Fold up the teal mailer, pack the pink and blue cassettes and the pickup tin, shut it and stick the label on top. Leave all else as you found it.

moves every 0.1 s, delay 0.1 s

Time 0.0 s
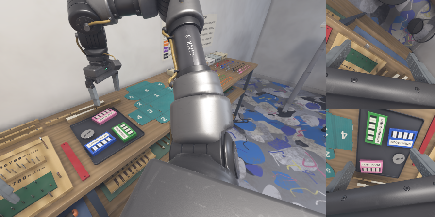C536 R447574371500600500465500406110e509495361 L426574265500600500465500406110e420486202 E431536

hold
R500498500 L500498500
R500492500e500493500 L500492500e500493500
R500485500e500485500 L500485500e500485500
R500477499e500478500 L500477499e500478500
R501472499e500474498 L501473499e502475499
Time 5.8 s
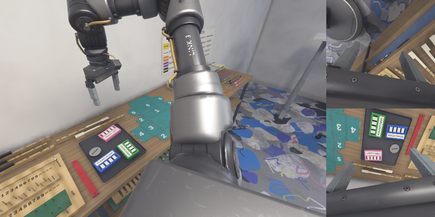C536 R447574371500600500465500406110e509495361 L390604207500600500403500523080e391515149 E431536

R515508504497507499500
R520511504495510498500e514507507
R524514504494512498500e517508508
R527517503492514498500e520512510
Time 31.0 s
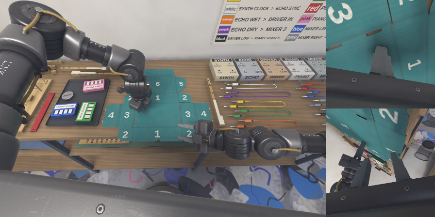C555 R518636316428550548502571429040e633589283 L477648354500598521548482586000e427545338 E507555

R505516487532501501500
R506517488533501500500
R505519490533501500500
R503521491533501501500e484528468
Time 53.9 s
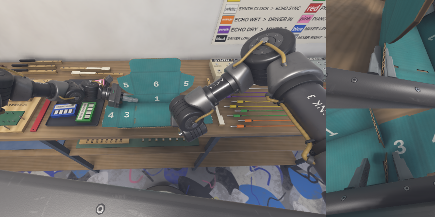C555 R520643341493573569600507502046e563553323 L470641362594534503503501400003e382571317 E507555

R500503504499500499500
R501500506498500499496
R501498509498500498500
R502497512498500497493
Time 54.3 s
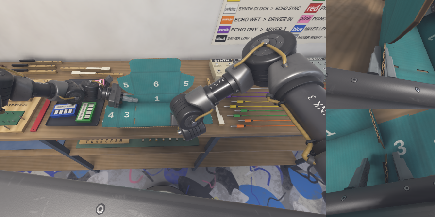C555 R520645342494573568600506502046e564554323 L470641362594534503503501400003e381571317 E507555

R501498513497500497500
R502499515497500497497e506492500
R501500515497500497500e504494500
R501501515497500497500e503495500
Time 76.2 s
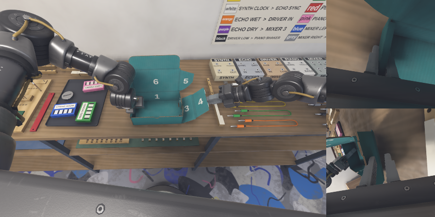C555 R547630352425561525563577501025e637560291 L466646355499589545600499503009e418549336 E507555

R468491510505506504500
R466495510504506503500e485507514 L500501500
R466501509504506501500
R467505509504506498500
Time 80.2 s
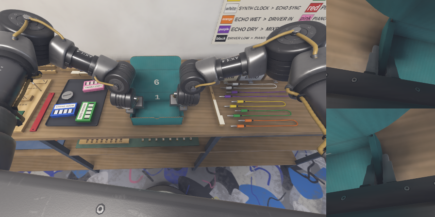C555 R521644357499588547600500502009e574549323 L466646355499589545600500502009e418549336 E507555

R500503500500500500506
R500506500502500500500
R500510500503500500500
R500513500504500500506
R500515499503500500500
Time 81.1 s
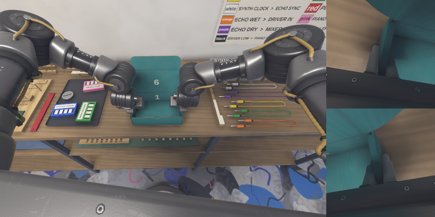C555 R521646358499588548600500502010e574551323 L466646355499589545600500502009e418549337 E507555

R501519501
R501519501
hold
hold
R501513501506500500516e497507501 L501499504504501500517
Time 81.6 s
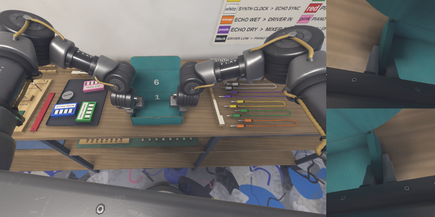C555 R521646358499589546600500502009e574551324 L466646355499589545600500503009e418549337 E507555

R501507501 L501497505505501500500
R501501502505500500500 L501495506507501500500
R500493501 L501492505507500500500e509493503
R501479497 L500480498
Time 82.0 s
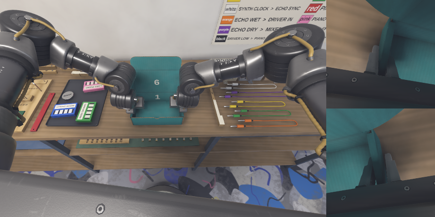C555 R521646357499589546600500502025e574550323 L467646355500588548600500502009e418549337 E507555

R500465489 L501467489
R500456483 L501457483
R500457482 L500457482e520452496
R501471489 L500472488e518460496
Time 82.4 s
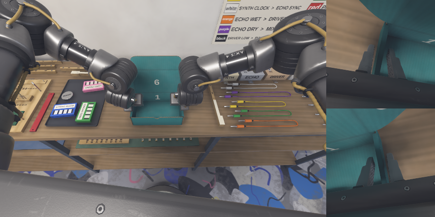C555 R521637353498587549600500502025e574542322 L467637353500586551600499502026e421539336 E507555

R501488496 L500489495e512479497
Le502497500
hold
hold
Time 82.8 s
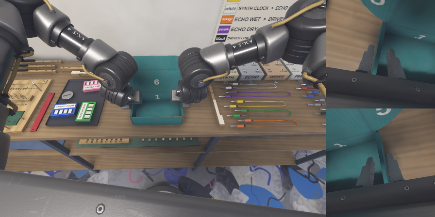C555 R521627350499587550600500502025e574536322 L467627349499586552600500502026e426529335 E507555

hold
hold
hold
R501501500 L501500500
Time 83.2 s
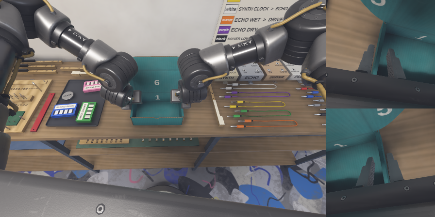C555 R522628350499587550600500502025e574536322 L467628349499586552600500502026e426530336 E507555

hold
hold
hold
R497496492494518508510e494492499 L481493499491496499540
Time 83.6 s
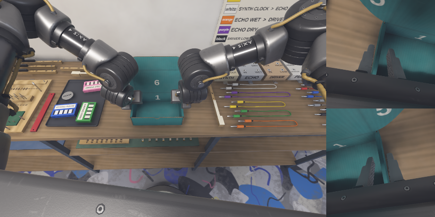C555 R522628350499587550600500502025e574536322 L467628349499586552600500502026e426530335 E507555

R494493484488536515500e489483498 L462487498482492497540
R490490480485547519500e492485498 L450481498477489496540
R488490478484548520500e498485497 L449482499476487495540
R491496479481547522500e515496498 L454489512477478494540
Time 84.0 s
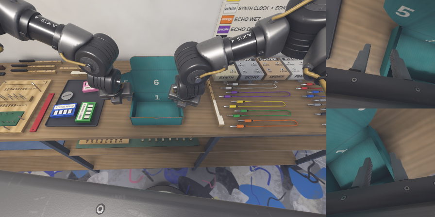C555 R520625345501592539592514464035e571532321 L455623348498594535599498511047e406525330 E507555

R495502479479544525500e533512499 L460498527479467494535
R495508480477541528500e548529498 L462505538484459496500
R494511481476540529500e558537494 L461508543489455497500
R492511482477538529500 L458509544495452498500
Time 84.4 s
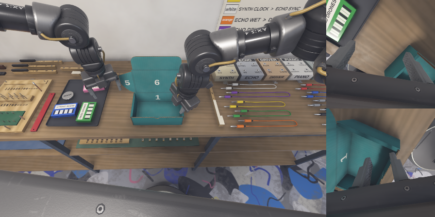C555 R517625337487598515549520415035e582535321 L438621357498600507587498549096e393526324 E507555

R490511484480534526500 L457508544498452500500
R488519489487522517500 L457508544500451501500
R486528496 L457509545501451501500
R484533500 L458510546501452501500
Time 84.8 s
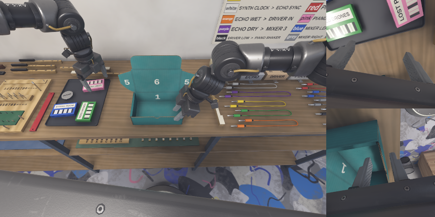C555 R513630331459591502502503400035e600551317 L422623374499600500539501592096e393532326 E507555

R483532501500500500464 L459510543500455501500e530519517
R489522500 L473506528501470501500e527511513
R496510500 L490501513501487501500
R501503499
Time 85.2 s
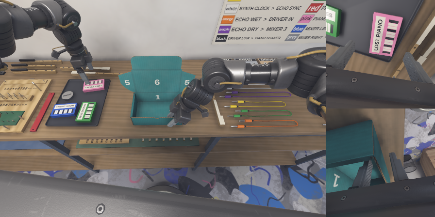C555 R508642331458591501501502400030e595561318 L408628389499600499483501599096e403540330 E507555

R501501499
L500500500
hold
hold
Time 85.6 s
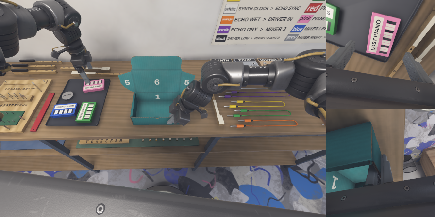C555 R507643331457590502501502400003e594561318 L407627390498600499481501598096e403540332 E507555

hold
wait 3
L499500501
hold
hold
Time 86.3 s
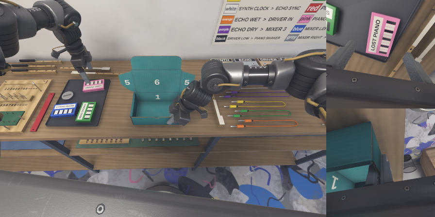C555 R507643331457590501501502400003e594561318 L407627390498600499481500598096e403540331 E507555

hold
L500517500500500500493
L499533500
L499541499
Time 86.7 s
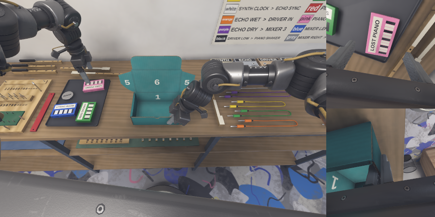C555 R507643331457590502501502400003e594561318 L407629390498600499481500598096e404541332 E507555

L500536501
L500531500
L500525500
L500515500
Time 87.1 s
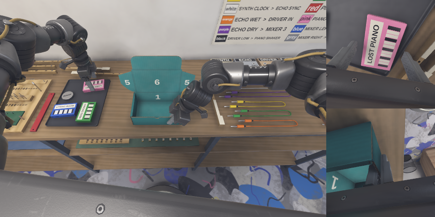C555 R507643331457591501501502400003e594561318 L407644390498600499481501598089e406551333 E507555

L500506500
L500505499499500500493
hold
L500505498498500500493
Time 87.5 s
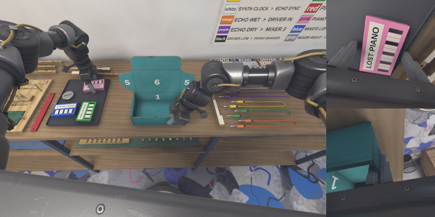C555 R507643331457590502501502400003e594561319 L406646391498600501481499598086e406553333 E507555

L500505497498500500493
hold
L499505497498500500493
hold
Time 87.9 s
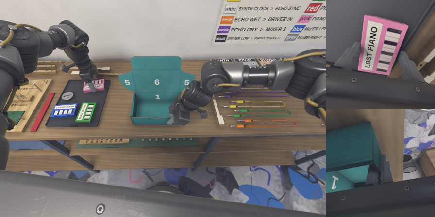C555 R507643331457590502501502400003e594561319 L406646391498600501481499598076e406553333 E507555

L499504497498500500493
hold
hold
hold
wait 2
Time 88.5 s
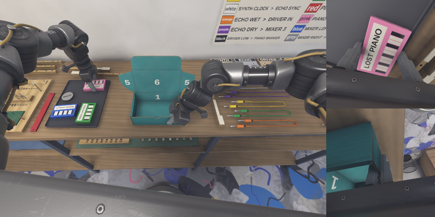C555 R507643331457591502501502400003e594561318 L406646391498600501481498598071e405553333 E507555

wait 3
L500487497
L502469494
L512452485499502500500
L523449471500505500500e470456485
L532457459500506500500
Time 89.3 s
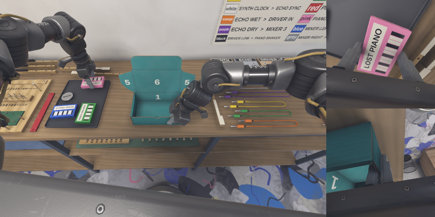C555 R507643331458591501501502400003e594561318 L408637388498600500482500598071e402546331 E507555

L536471452499506500500
L539485447499506500500
L541493445499507500500e488484490
L542497443499506499500e495485494
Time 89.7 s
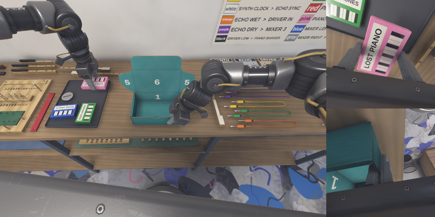C555 R507643331458591502501502400003e594561318 L422624371497600500490500599071e390534324 E507555

L545497444499506499500e503487499
L550499455499505499500
L556501470
L562502486
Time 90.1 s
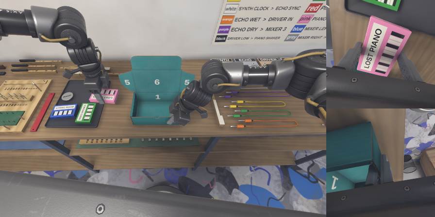C555 R507642331458591502501502400003e594561318 L439623351498600501498499600071e391530324 E507555

L565503496
L566503500e561502521
L565504500500501500500e561502517
L562507500e559505513
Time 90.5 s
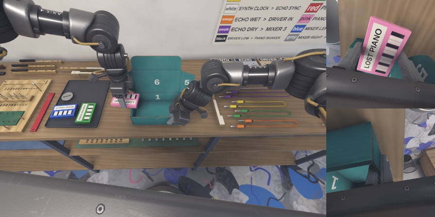C555 R507643331458591501501502400003e594561318 L463624348498600499498500600071e411531333 E507555

L556512499e555510509
L542522500
L528531500
L513540500
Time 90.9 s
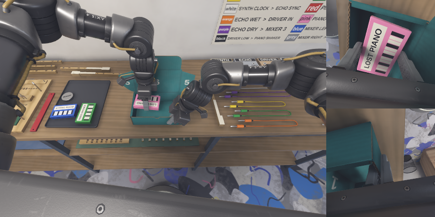C555 R507642331458591502501502400003e594561318 L485629348497600500499500600071e432534337 E507555

L504542500
L500536501
L500525500
L500513500
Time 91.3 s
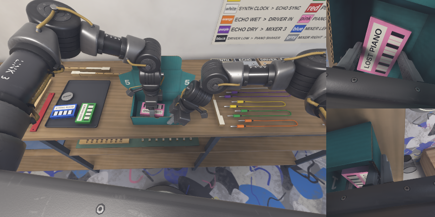C555 R507642331458591501501502400003e594561318 L488644348498600499499501600071e437546338 E507555

hold
L499503500
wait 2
L499503500500499500511
hold
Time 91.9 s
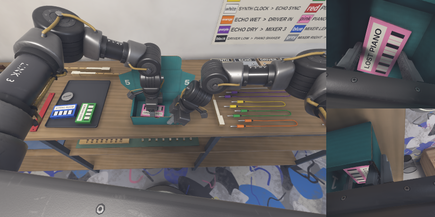C555 R507643331458591502501502400003e594561318 L489647348498600500499500600071e438548338 E507555

hold
hold
L500500500500500500500
hold
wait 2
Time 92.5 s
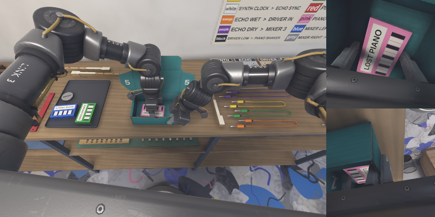C555 R507642331458591502501502400003e594561318 L488647348498600500499500600082e438548338 E507555

L499489500
L498470500e495476499
L496454500e490465498
L493448500e488461496
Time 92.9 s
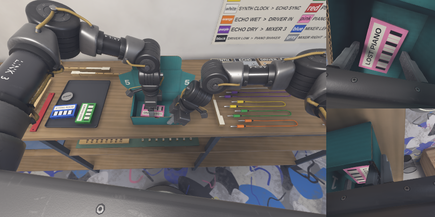C555 R507643331458591501501502400003e594561318 L488641348498600500499500600082e437545338 E507555

L481453500
L464463500
L447474500
L437485500
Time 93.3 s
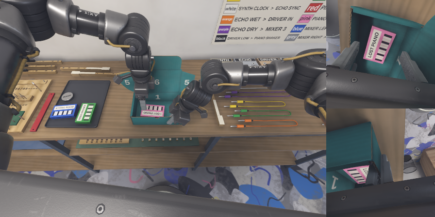C555 R507643331458591502501502400003e594561318 L481625348498600500499500600082e427532336 E507555

L433492500e440492483
L432495500e440494479
L433497500500500500515e442497476
L433500500500499500500e446503474
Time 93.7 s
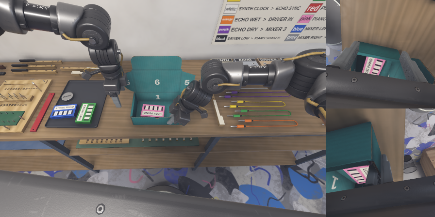C555 R507643331458591502501502400003e594561318 L453620347498600500499500600082e404528330 E507555

L432504501500498501500e448505472
L433507502500497501500e453507471
L433509503500497501500e456509470
L434509503500497500500e460509469
